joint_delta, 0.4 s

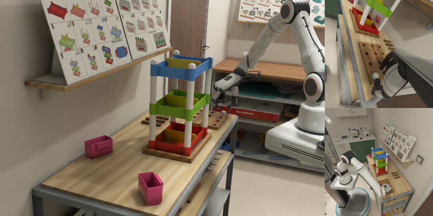R joints 26 35 102 30 68 -144, 585 -94 52, 1 4 -100, 38 92 5, 21, tips 24 36 154, 24 97 156, 8 62 105, -14 57 94, -30 55 85. Torso joints 520. Base. Camera -497 1471 667, 66 -68 -31, -71 -71 3

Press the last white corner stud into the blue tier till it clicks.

R500507500506494495501t501500500i500500500m500500500r500500500l500500500 B500500500
